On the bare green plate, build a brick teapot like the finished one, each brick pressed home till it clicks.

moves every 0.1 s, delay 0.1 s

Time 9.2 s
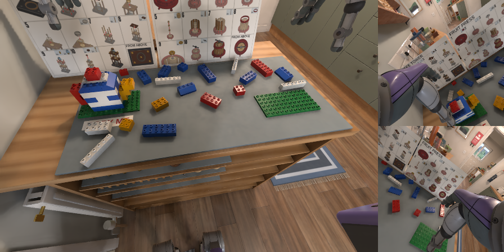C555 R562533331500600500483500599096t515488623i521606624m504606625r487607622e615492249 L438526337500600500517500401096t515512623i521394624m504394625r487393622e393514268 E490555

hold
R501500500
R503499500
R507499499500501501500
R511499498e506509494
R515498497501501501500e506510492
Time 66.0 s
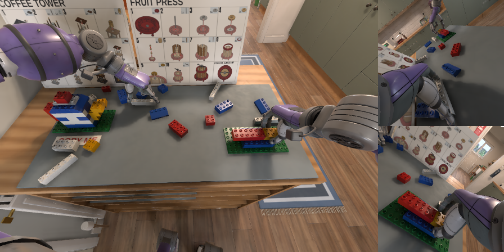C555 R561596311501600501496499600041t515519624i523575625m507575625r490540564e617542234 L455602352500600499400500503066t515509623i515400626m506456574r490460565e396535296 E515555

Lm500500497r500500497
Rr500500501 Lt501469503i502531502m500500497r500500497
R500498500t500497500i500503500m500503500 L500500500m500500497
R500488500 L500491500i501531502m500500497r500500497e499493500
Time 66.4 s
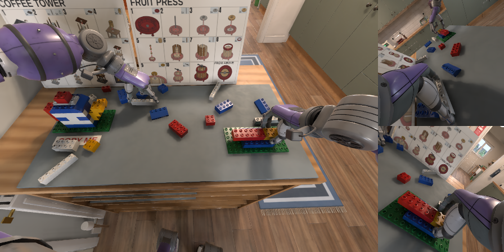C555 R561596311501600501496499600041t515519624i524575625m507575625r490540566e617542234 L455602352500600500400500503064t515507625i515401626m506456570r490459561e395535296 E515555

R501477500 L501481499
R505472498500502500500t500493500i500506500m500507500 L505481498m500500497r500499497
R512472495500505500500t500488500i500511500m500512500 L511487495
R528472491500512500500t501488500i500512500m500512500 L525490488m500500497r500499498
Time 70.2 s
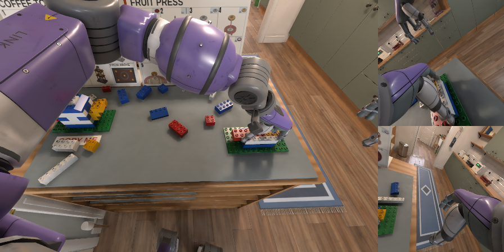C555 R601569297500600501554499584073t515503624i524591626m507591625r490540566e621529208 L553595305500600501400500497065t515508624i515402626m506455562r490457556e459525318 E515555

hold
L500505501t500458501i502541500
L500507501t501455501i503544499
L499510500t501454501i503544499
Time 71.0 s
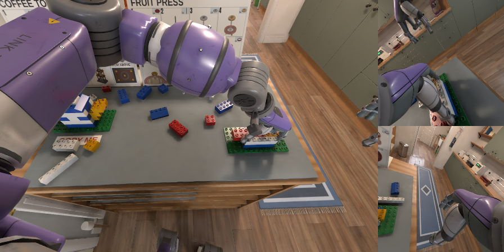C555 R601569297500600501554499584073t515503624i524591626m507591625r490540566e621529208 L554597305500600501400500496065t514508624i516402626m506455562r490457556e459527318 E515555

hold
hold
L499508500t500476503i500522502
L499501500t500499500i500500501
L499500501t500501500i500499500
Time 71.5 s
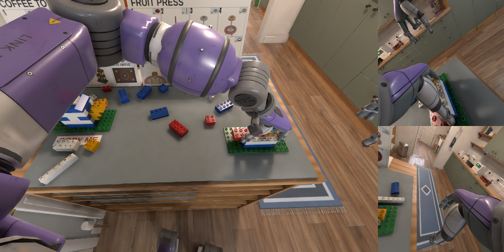C555 R601570297500600500554499584073t515503624i524591626m507591625r490540566e621529208 L554596305500600501400500497065t514509624i516403626m506455562r490457556e460527318 E515555

Lt500502500
L499500500t499502499i500501500
Li500499500
Lt500501500i500498500
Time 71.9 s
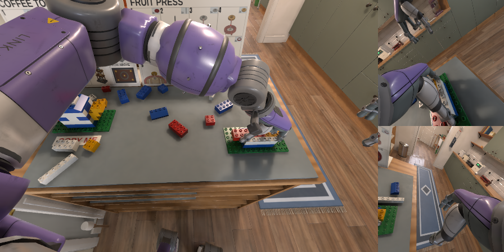C555 R601569297500600500554500584073t515503624i524591626m507591625r490540566e621529208 L553596305500600501400500497070t514512623i516400625m506455562r490457556e459526318 E515555

hold
hold
L500498500
L500488500
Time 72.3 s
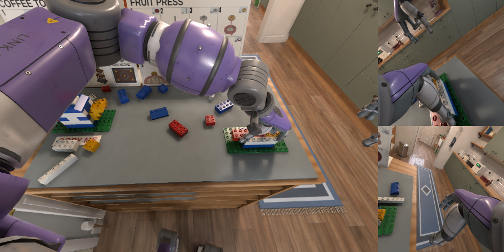C555 R601569297500600500554500584073t515503624i524591626m507591625r490540566e621529208 L553596305500600501400500497071t515513623i516398625m506455562r490457556e459526318 E515555

L501479500e500483499
L503483504i500498500m500501503r500501503e502487499
L507492510i500498499m500502507r500502506e506495499
L515498525499498500500i499498499m500501508r500503507
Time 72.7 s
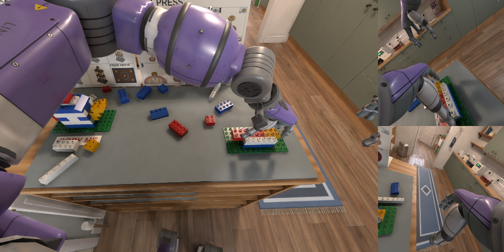C555 R601570297500600501554499584073t515503624i524591626m507591625r490540566e621529208 L554590306500600501400500497072t515513623i516397625m506455563r490457557e459522318 E515555

L524499538500497500500m500501507r500502506
L528503544500497500500m500500505r500501504
L527507543500497500500
L520510533
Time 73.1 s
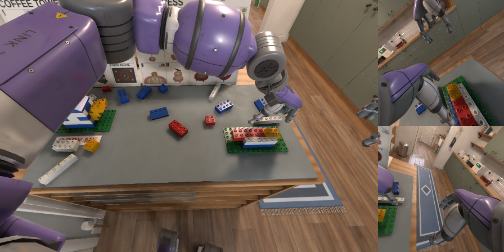C555 R601570297500600500554500584073t515503624i524591626m507591625r490540566e621529208 L563590320499600500400499494070t515513623i515399625m506457572r490460565e466526316 E515555

L511510519501498499500m500500501r500500501
L505511509501499499500
L501511502e503504499
L500508500
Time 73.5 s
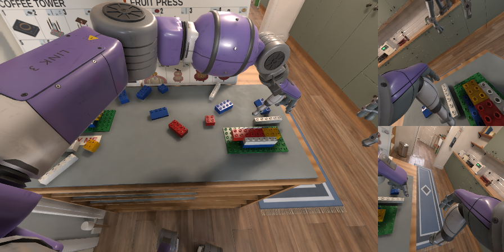C555 R601570297500600500554499584073t515503624i524591626m507591625r490540566e621529208 L569594330500600500400500491070t515513623i515399625m506457574r490460566e473532315 E515555

L500503500
hold
hold
hold
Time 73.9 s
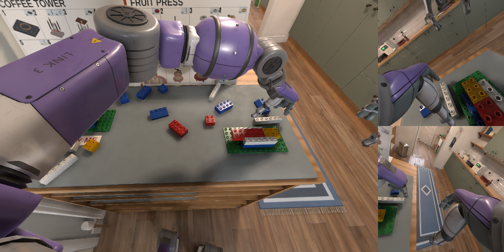C555 R601570297500600500554500584073t515503624i524591626m507591625r490540566e621529208 L569596330500600500400500491070t515513623i515399625m506457574r490460566e474533314 E515555

L500507500
L500515500
L500517500499500500500
L500513501
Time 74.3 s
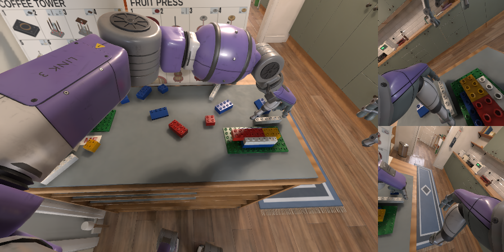C555 R601570297500600500554500584073t515503624i524591626m507591625r490540566e621529208 L569600330500600500400500491070t515513623i515399625m506457574r490460566e474535314 E515555

L500507500
Lt500497501i500499500
L500501500t500495502
hold
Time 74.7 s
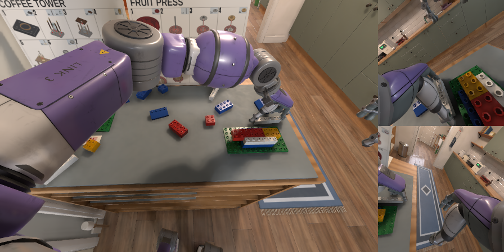C555 R601570297500600500554500584073t515503624i524591626m507591625r490540566e621529208 L569603330500600499400500491069t515512623i515398625m506457574r490460566e474537314 E515555

Lt500499500i500501500
Lt500490503i500512503m500500499r500500499
Lt501478504i501524504m500500497r500500497
Lt501469504i501531503
Lm500500497r500500497
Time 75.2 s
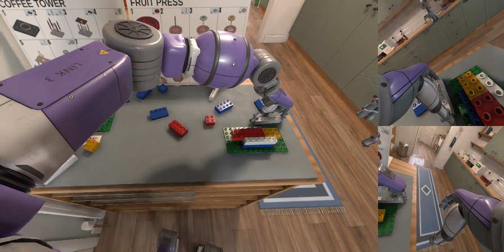C555 R601570297500600500554500584073t515503624i524591626m507591625r490540566e621529208 L569603330500600500400500491065t515509624i515401626m506457573r490460565e475537314 E515555

Lt501468503i501530502m500500497r500500497
L499500500m500500497
L499491500m500500497r500500497
L498482499
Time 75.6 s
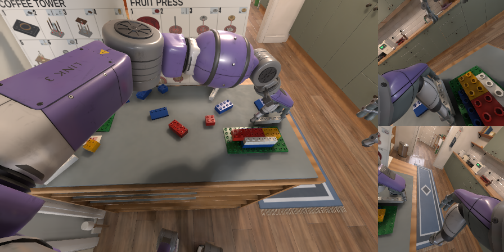C555 R601570297500600500554500584073t515503624i524591626m507591625r490540566e621529208 L569603330500600500400500491064t515508624i515402626m506457569r490460561e474537314 E515555

L491477493500501500500t501469503m500500497r500499497e487481505
L482477486500502500500
L472477479500503500500m500500497r500499498
L466479474500504500500
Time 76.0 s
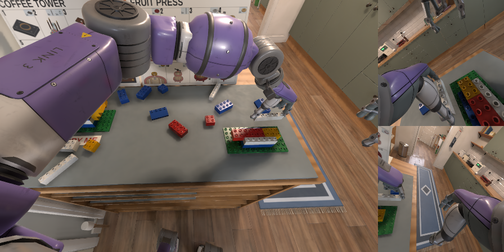C555 R601570297500600500554500584073t515503624i524591626m507591625r490540566e621529208 L565594327500600500400500493064t515508624i515402626m506457566r490459558e469530316 E515555

L472484478500504500500
L483493487t500469503m500499499r500499499
L493502494e494495500
L498508498
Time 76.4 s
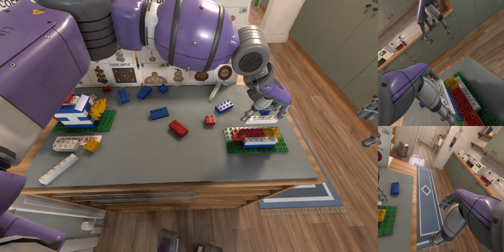C555 R601570297500600501554500584073t515503624i524591626m507591625r490540566e621529208 L553587318501600501400501497064t515508624i515402626m506457564r490458557e456524318 E515555

L500506499
hold
hold
hold
hold
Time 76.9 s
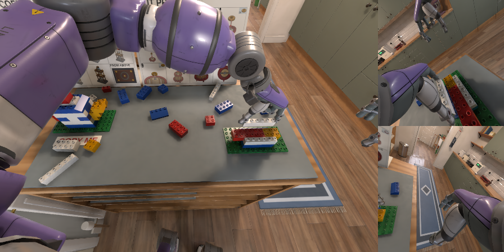C555 R601570297500600500554500584073t515503624i524591626m507591625r490540566e621529208 L553589317500600500400500497064t515508624i515402626m506456563r490458556e456524318 E515555

L501503500500500501500
L501506500
L500510500
L500513500
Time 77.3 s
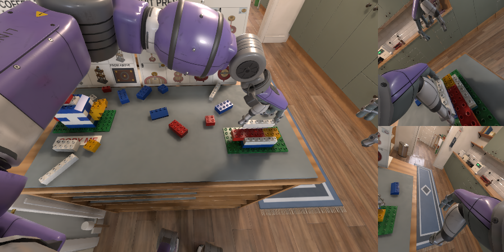C555 R601570297500600500554500584073t515503624i524591626m507591625r490540566e621529208 L553591317499600500400499497064t515508624i515402626m506456563r490458556e457524318 E515555

L500511500
L500508499
L500505499
L500504500
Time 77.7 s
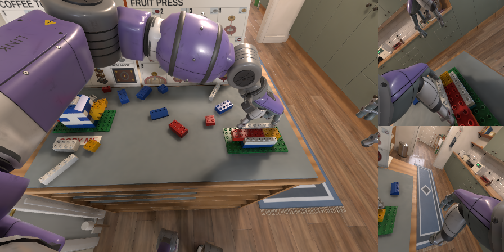C555 R601570297500600500554500584073t515503624i524591626m507591625r490540566e621529208 L553596317499600500400499497064t515508624i515402626m506456563r490458556e457527318 E515555

L500503500
hold
hold
L500504500t501457502i502540500m500499500r500499500
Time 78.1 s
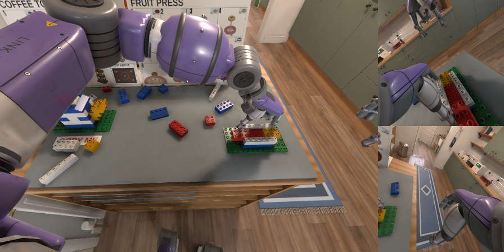C555 R601570297500600500554499584073t515503624i524591626m507591625r490540566e621529208 L553596317499600500400499497065t515508624i515402626m506456563r490458556e457528318 E515555

L500507500t501454501i503543499
L500510500
L499514500
L499516500
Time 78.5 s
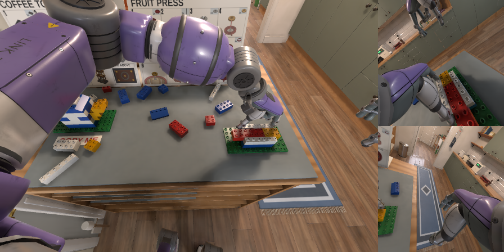C555 R601570297500600501554499584073t515503624i524591626m507591625r490540566e621529208 L553597318500600500400500497065t515509624i515403626m506455563r490457556e458528318 E515555

L499515500i503543498
hold
L498515500
hold
hold
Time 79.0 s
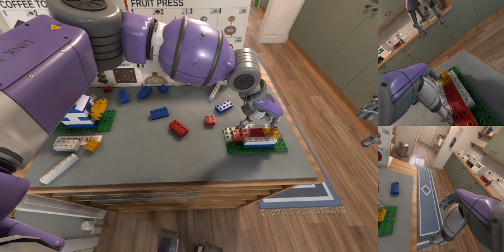C555 R601570297500600501554499584073t515503624i524591626m507591625r490540566e621529209 L554597318499600501400500497066t514510624i515404626m506455563r490457556e458529318 E515555

L498507500t501476504i501522502
L498501500t500501500i500501500
L498500500i500500501
Lt500502499i500499500
L499500500t500502499
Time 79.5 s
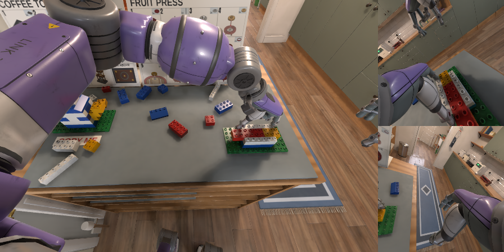C555 R601570297500600500554500584073t515503624i524591626m507591625r490540566e621529208 L553597317499600500400499497068t515511623i515402626m506455563r490457556e457528318 E515555

Lt500503499i500501500
Li501500500
Lt500501500
hold
L499498499i500499500
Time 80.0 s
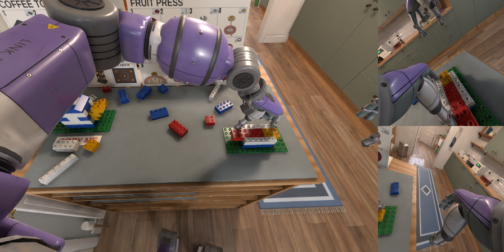C555 R601570297500600501554500584073t515503624i524591626m507591625r490540566e621529208 L553597317499600500400500497072t514514622i515400626m506455563r490457556e457529318 E515555

L500489499e500489500
R499500500 L500479500t501496501i500498499m500502511r500503510
R496500502 L497482501t501490502
R490501507500502500500 L490492503500499500500t500487502
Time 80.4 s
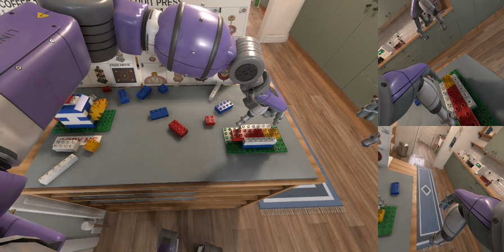C555 R601570297500600500554500584073t515503624i524591626m507591625r490540566e621529208 L552591317499600500400499497069t515512623i515399625m506457569r490459561e457525318 E515555

R477502517499505500500 L476496506t500485501i500499500
R465504526499506500500 L462497510500499500500t500488500
R455506532500508500500e491509565 L451497513500498500500t500489500e453497497
R449509535500510500500e482509573 L444497514t500488500e447496494
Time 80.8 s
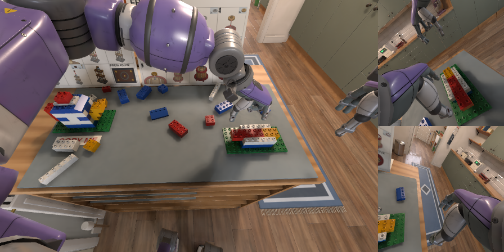C555 R589571306500600500560500580073t515503624i524591626m507591625r490540566e621531222 L540589320499600501400500495052t515494625i515398625m506457574r490460566e446523318 E515555

R448511536500510500500e474511573 L443497514499499500500t500497500i500502501e446499488
R449513535500509500500e466512568 L443497514499498500500t500489499i500513503m500500499r500500499e448501484
R449516535500509500500e460511563 L443498514t500499500i500502501m500499500r500500501e450502480
R447518536500509500500e455500558 L442498514500498501500t500497500i500504499r500500501
